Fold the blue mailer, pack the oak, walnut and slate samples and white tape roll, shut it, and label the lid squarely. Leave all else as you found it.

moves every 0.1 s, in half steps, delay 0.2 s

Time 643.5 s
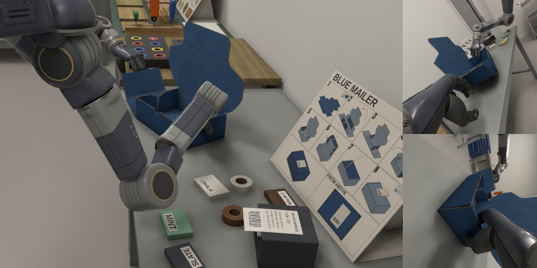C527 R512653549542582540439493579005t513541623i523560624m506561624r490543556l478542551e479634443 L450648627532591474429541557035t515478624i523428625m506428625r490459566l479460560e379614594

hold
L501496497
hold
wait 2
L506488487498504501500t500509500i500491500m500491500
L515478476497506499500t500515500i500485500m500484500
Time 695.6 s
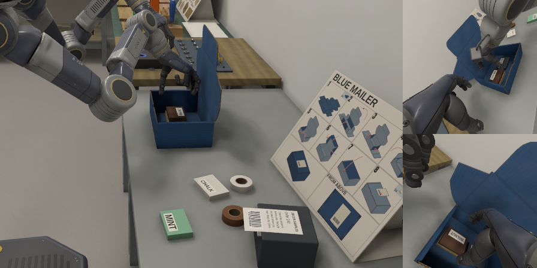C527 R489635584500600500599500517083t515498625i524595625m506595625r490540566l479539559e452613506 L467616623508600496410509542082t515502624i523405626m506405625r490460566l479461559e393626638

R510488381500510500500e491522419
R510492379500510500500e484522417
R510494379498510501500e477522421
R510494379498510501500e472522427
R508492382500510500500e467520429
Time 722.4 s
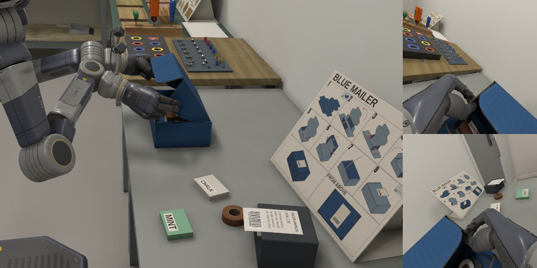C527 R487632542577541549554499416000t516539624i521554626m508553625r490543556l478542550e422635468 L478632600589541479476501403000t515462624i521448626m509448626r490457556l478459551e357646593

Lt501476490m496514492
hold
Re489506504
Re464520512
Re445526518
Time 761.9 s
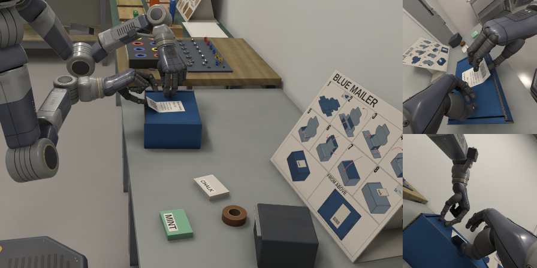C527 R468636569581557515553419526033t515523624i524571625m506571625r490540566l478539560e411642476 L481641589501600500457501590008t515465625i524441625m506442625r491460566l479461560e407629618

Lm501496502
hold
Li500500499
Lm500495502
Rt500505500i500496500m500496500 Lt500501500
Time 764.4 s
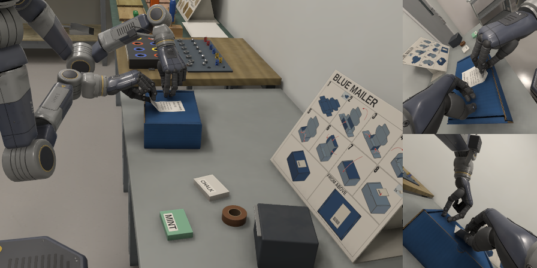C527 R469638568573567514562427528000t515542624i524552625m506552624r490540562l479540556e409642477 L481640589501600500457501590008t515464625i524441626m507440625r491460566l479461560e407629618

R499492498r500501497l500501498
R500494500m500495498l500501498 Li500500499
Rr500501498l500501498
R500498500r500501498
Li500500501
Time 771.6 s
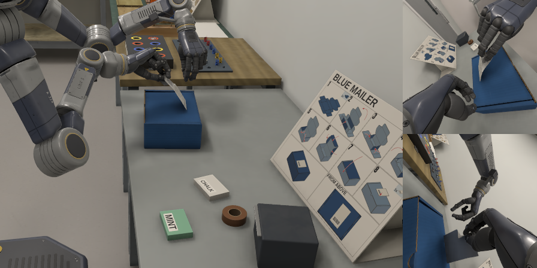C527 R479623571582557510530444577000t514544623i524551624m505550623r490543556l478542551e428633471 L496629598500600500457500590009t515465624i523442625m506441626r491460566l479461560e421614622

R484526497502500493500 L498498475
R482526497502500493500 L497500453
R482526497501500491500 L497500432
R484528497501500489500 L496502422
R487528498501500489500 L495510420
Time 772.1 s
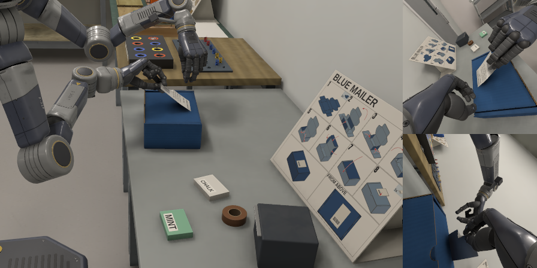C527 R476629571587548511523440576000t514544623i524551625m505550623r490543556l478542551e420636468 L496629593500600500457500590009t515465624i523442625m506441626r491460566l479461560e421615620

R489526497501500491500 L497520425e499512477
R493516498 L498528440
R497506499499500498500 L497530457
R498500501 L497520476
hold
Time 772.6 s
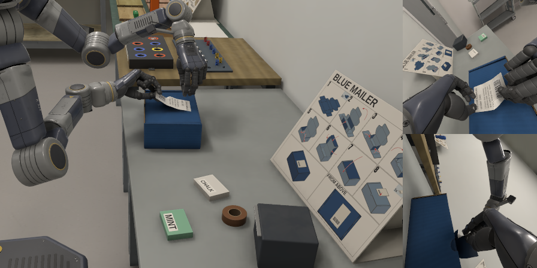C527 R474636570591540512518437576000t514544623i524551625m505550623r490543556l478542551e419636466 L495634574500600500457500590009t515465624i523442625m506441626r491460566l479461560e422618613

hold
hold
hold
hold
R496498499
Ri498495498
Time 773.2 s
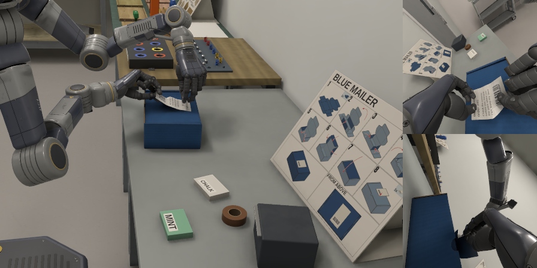C527 R474636570591540512518438576000t514544623i524551625m505550623r490543556l478542551e419636466 L495636571500600500457500590009t515465624i523442625m506441626r491460566l479461560e421620611

R498498501
hold
hold
L498506513
L498514526
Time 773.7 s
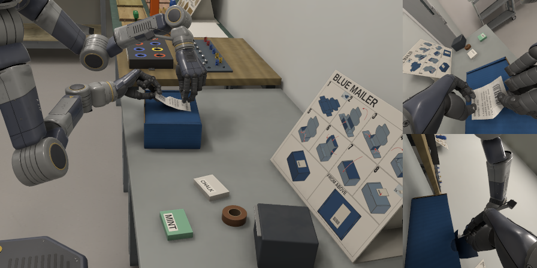C527 R474636571591540511518438576000t514544623i523551625m505550623r490543556l478542551e419636466 L495636571500600500457500590009t515465624i523442625m506441626r491460566l479461560e421620612

L498520521
L499522509
L497522503
L496522501
Rt500508497i499494498 L498524501
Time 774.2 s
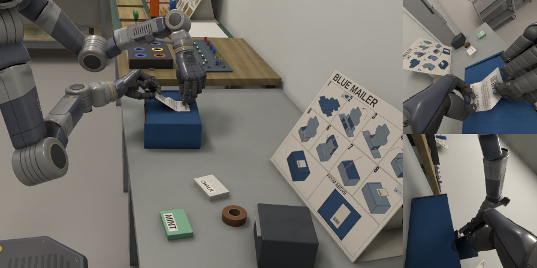C527 R474636571591540511518438576000t514543623i523551625m505550623r490543556l478542551e419636466 L495640574500600499457501590008t515465624i523442625m506442625r491460566l479461560e419621613

Rt500510496i499493497m500493496 L499522503
Rt500512495 L499508503t500499500
L499494496i501499500
Rt500512495m500492496 L500490468
L503490442
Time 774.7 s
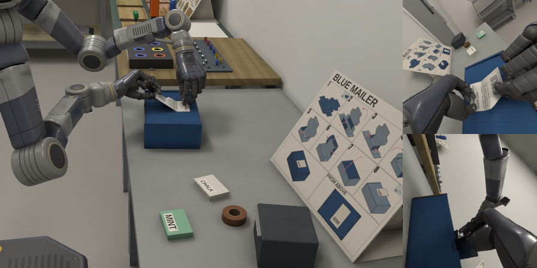C527 R474636570591540512518438576000t514544623i524550624m505550623r490543556l478542551e419636466 L495640574500600500457500590008t515465624i523442625m506442625r491460566l479461560e419621613

L499500452
L498512480i499501500
L499520496t500501500
L498522501
L496524501
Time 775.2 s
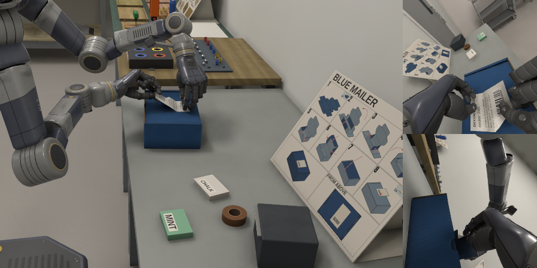C527 R474636570591540511518438576000t514544623i524550624m506550624r490543556l478542551e419636466 L496640566500600500457500590007t515464624i524442625m506442625r491460566l479461560e421621609

L498520501
L499506503t500501501i500499501m500498501
L493490504
L474484517
L458484526
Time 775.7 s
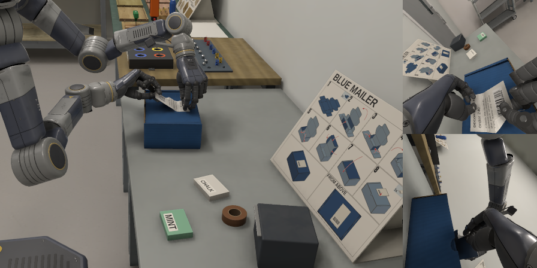C527 R473636570591540512518438576000t514544623i524550624m506550624r490543556l478542551e419636466 L496640566500600500457500590008t515465624i523442626m506442625r491460566l479461560e421620609

L465500522
L483514507i500500499m500501499
L496522501
L498524501
L497528499
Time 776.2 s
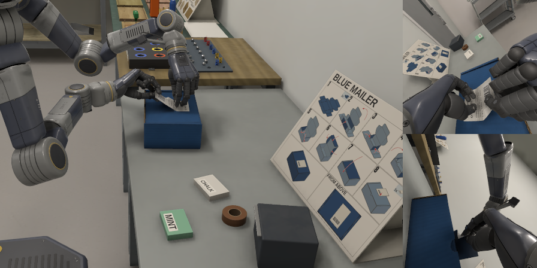C527 R473635571591540512518438576000t514544623i524550624m506550624r490543556l478542551e419636466 L490640570500600500457501590008t514465625i523442625m506441625r491460566l479461560e416624611

L496530499t502501500
hold
Lt503501500i501500501
L496530499m500499501
Lt502498500i500499500m500500501
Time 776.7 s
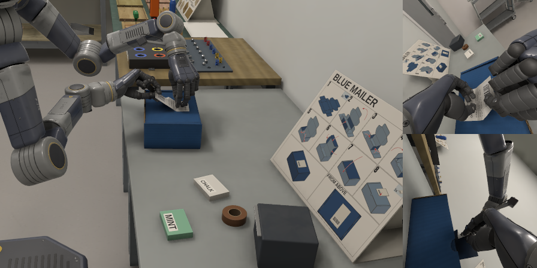C527 R473636571591540512518438576000t514544623i524550624m506550624r490543556l478542551e419636466 L490640570501600499456501590007t514464624i523442625m506442625r491460566l479461560e416625611

Rt500509496i498496498m500494496 Lt502493498i500501499m500502499r499499498l500500498
R500498500t500503499i499499500m500498499 Lr500500497l501500497
R501498502t500499500i500501500m500501500
R501498504t500498500i501502500m500502500 Lr500500497l501500497
R502498506t500497500i501503500m500504500
R504496505t500496500i500504500m500504500 Ll500499498
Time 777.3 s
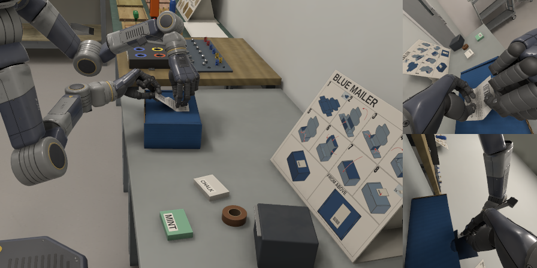C527 R473635571591540511518438576000t514543623i524551625m506551624r490543556l478542551e419636466 L490640570501600499456501590006t514464623i524441625m506444624r490460563l479461557e416625611

R502496506t501490501i500509501m500510501r500498503l501498503 Lr500499499
R502496506t501488501i500509501r500498506l500499503
R503498503t501488501r500499504l501498506
R503498503t500491501i499503500r500500503l500499503
Rt499492501r500500502l501498503
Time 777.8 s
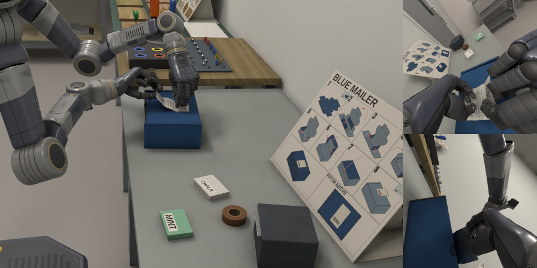C527 R474634572591540512518438576012t515534624i524560625m506561625r490541559l478541553e418637468 L490640570501600499456501590006t514464623i524441625m506444624r490459561l479460555e416625611

Rr500500502l501499503
Rt498496500r500500502
Rm500501500r500500502
Rt497498500r500500502l500500501
Rt497499500
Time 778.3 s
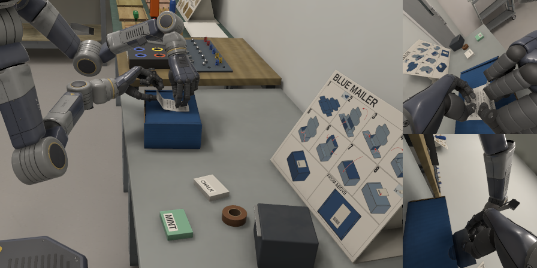C527 R474634573591540512518438576022t517527624i523563625m506563625r490541563l479539558e418637468 L490640570501600499456501590006t514464623i524442624m506444624r490459560l479460555e416625611

R493500498
R487500498t497500501r500499501
R484500497t499504499i500498499m500498499
R482498497t501512497i499494498m500495498r500500498l500501498
R479496498t501516495i499492498m500493498r500500497l501500497
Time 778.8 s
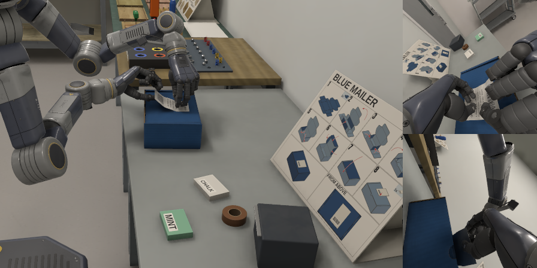C527 R473634573591540512518438576021t515527624i523563625m506564625r490541565l479539559e418637468 L490640570501600499456501590006t514464623i524442624m506444624r490459560l479460555e416625611

R475496500i499495499r500500497l501501497
R487500498t500503499i501500500m500499500r500500497l501501497
Rt499489504i501508502m500506502r500500502l500500503
Ri501507502r500500502l500500503
Rm500505502
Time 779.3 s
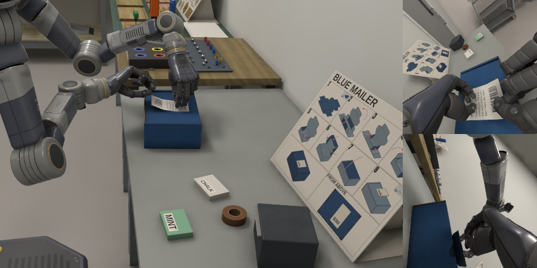C527 R468634572591540512518438576000t516542620i523556623m506557623r490540562l479540556e418637468 L490640570501600499456501590006t514464623i524442624m506444624r490459560l479460555e416625611

Rr500500502l500500502
hold
R502500499
hold
R502502499
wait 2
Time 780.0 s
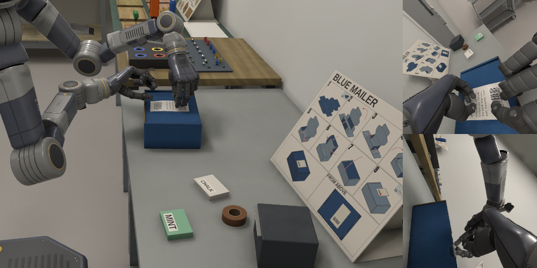C527 R469634572591540511518438576018t515530624i524563625m506563625r490540566l479539560e418637468 L490640570501600499457501590006t514464623i524442624m506444624r490459560l479460555e416625611

hold
R487484485501500502500
R473470469503502503500
R474470452508508512500 L497520497
R485478440511512522500 L495510497
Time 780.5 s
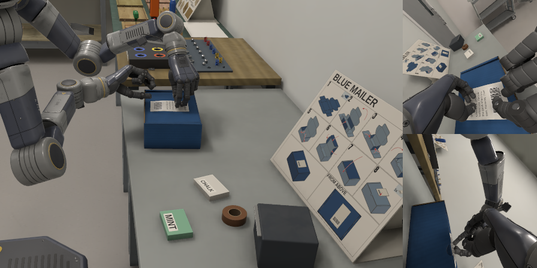C527 R467632570591541512519437576018t515530624i524563625m506563625r490540566l479539560e418636467 L490640570501600499457501590006t515464623i524442624m506444624r490459560l479460555e416625611

R492482435514514525500 L495498497
R494484437515516527500 L492488501
R496484436515516527500 L472486517t500499500
R499484437515516527500 L455494531t500498500m500501500r499500499
R505486437515516527500 L466516524t499507502i500496501m500497501r500501506l500501505
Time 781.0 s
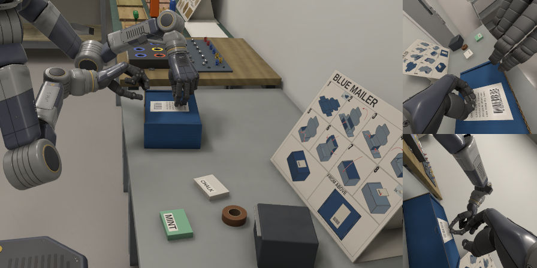C527 R464627554581558508540435564018t515530624i524563625m506563625r490540566l479539560e417632457 L489639570500600500457500590000t516459622i524444624m506444624r490459560l479460555e416625611

R516488438514516525500 L486532509t499507502i500498501
R524488438514516525500e469486468 L498526501r500500505
R526488437515516527500e464488474 L500518500m500498502
R527488439515516527500 L501504502t500506502i501498502m500498502
R527488441513516527500 L501488496i501497502m501497502
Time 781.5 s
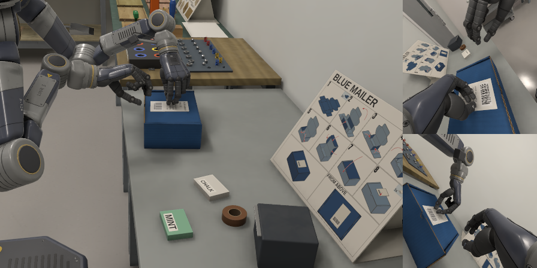C527 R467624537566575506564440548018t515530624i524563625m506563625r490540566l479539560e412627447 L484641574501600499457501590003t515461623i523444624m506443624r490460566l479461559e411628613

R527488439513516527500 L504486465t500505502
R522488438514514525500 L503492436t500501500
R518488444514514523500 L501514449t500499500m500501500
R515490455512512519500 L498530480t500498499i500501499
R510494478506506511500 L498524501
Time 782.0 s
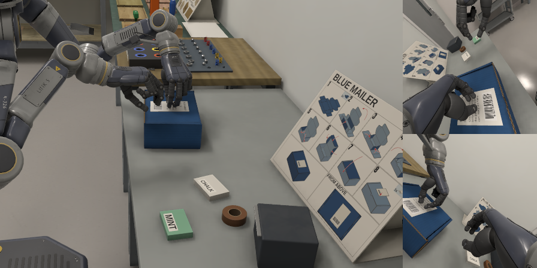C527 R473622520547588509583453530018t515530624i524563625m506563625r490540566l479539560e405623440 L485639565500600500457500590011t515467625i524441626m507440626r490460566l479461560e414627610

R503500495501502504500 Li500499500
L499506503t500498500m500499500
L496490506
L476488518t500498500
L457492530
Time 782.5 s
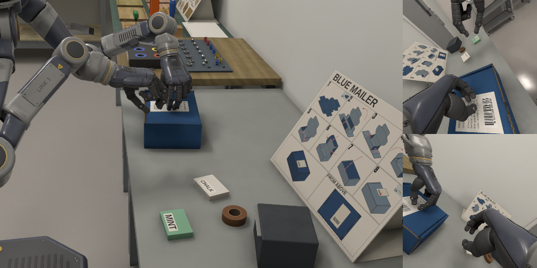C527 R475621515541591511587458524018t515530624i524563625m506563625r490540566l479539560e404621438 L485640564500600500457500590008t515465624i524442625m507442625r490460566l479461560e413627609

L464514524t500501500
R496498501 L485530511t500501500
L496526501
L498522501
L499506503
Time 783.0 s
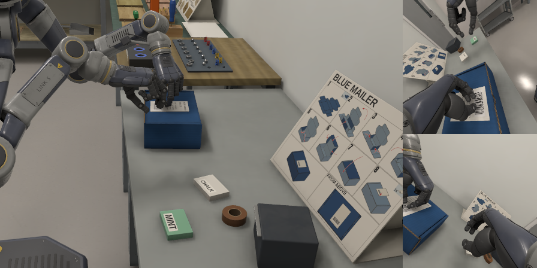C527 R474621515541591511587458524018t515530624i524563625m506563625r490540566l479539560e404621438 L479641569501600499457501590008t515464624i524442625m507442625r490460566l479461560e408631611

L496490499m500499501
L479486481t500501501e499500503
L463490463
L470514472
L488534489t500499500
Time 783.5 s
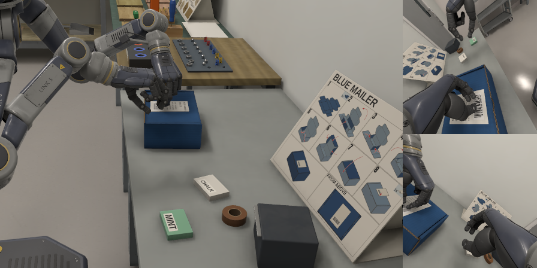C527 R475621516541591511587458524018t515530624i524563625m506563625r490540566l479539560e404622438 L476639566500600500457500590009t515465625i524441625m507441626r490460566l479461560e409631611

L498528501
L499522503
L500506500
L498490507t501499500
L495486537
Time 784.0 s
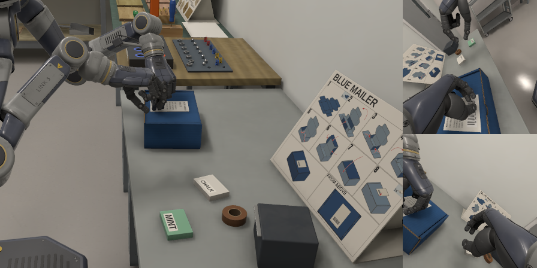C527 R475621515541591511587458524018t515530624i524563625m506563625r490540566l479539560e404621438 L474641563501600500457500590009t514465625i524441625m506441625r490460566l479461560e406633610

L492490566
L491514551
L495532518
L498526501
L499500498501500502500t500501500
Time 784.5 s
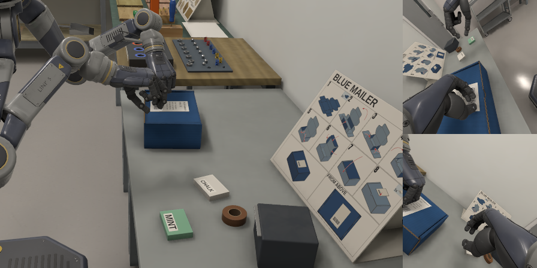C527 R475621516541591511587458524018t515530624i524563625m506563625r490540566l479539560e404621438 L473641573500600499457501590008t515464625i524442625m507441625r490460566l479461560e404633613

Lt500501500
L500500500
hold
hold
R496496501 L498512501
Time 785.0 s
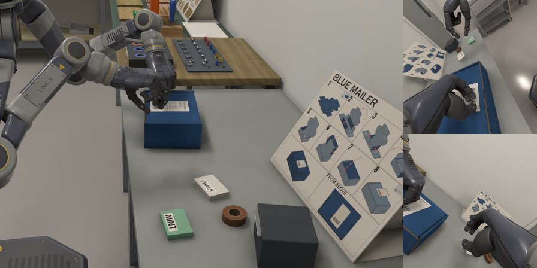C527 R475621515541591511587458524018t515530624i524563625m506563625r490540566l479539560e404622438 L473641573500600499457500590008t515465624i524442625m506442625r490460566l479461560e404633613

R496496501 L498520501
R496498501 L498506501
L501488502503500501500
L501472504
L501464504
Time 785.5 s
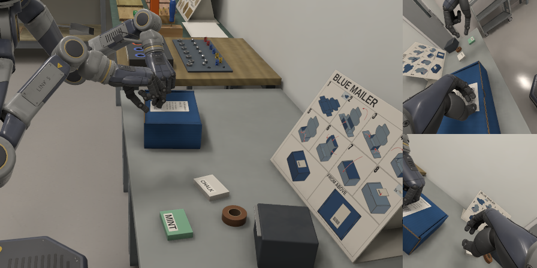C527 R474620515541591511587458524018t515530624i524563625m506563625r490540566l479539560e404621438 L473641573500600500457500590008t515465624i524442625m506442625r490460566l479461560e404633612

L499474503
hold
hold
L498500501
hold
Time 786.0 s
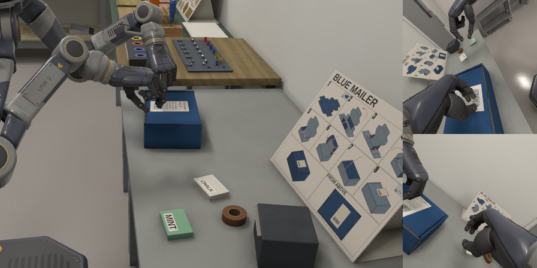C527 R475620515541591511587458524018t515530624i524563625m506563625r490540566l479539560e404621438 L473635573500600500457500590009t515465624i524442625m506441626r490460566l479461560e407631613

hold
R496498501
R494498502
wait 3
Rt500493500i500508500m500507500 L496482514t500507500i500492500m500493500
Rt500484500i500516500m500516500 L493464532500498500500t500516500i500485500m500484500
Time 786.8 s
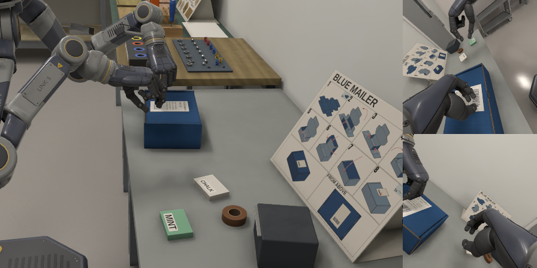C527 R474620516541591511587458524018t515530624i524563625m506563625r490540566l479539560e404622438 L473635573500600500457500590009t515465624i524442625m506441626r490460566l479461560e407631613

Rt500477500i500521500m500523500 L490458556497490499500t500523500i500478500m500477500
Rt500479500i500521500m500520500 L484462574497480497500t500526500i500477501m500475500
Ri500513500 L480468588497472497500i500482500
L479474591495470497500
Rm500502500 L481478590495468497500
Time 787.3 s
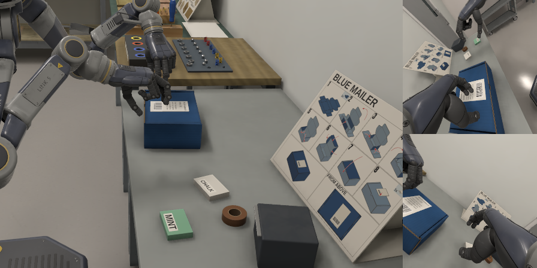C527 R474620516541591511587458524061t515509625i524584626m506585626r490540566l479539560e404622438 L472627584502600499450502586053t515487625i524419626m507418626r490460566l479461560e407630617

L481480590497468497500e470500539
L481478590497468497500e465494553
L479478586497468497500e467492548
L483482571497474497500e476496531
L487488550497482499500
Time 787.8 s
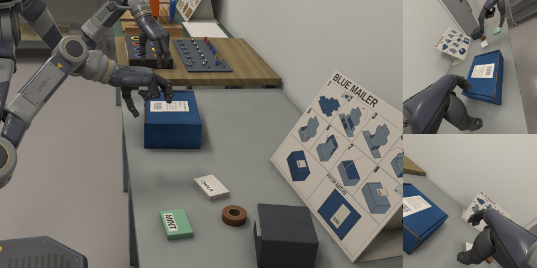C527 R474620516541591511587458524073t515503625i524590626m506591625r490540566l479539560e404622438 L467621609506600496427507568073t515497624i524409626m507410626r490460566l479461560e399630626

L493492525
L498498507500498500500
L498500501
hold
hold
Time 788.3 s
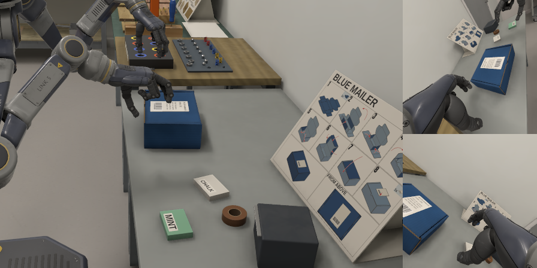C527 R474620516541591511587458524073t515503625i524590626m506591625r490540566l479539560e404622438 L464618620507600495418509556073t515498624i524409626m507410626r490460566l479461560e395630631

hold
hold
hold
hold
hold
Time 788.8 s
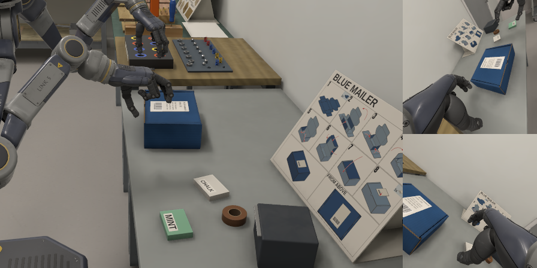C527 R474620516541591511587458524073t515503625i524590626m506591625r490540566l479539560e404622438 L464619621507600495418509556073t515498624i524409626m507410626r490460566l479461560e395630631

hold
hold
hold
hold
hold
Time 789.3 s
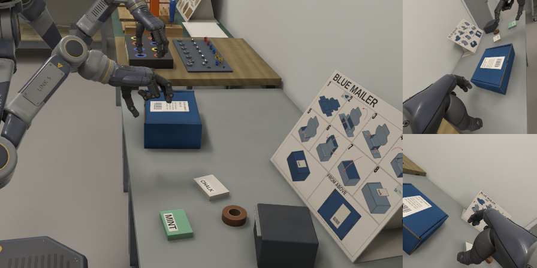C527 R474620516541591511587458524073t515503625i524590626m506591625r490540566l479539560e404622438 L464619620507600495418509556073t515497624i524409626m507410626r490460566l479461560e395630631

done
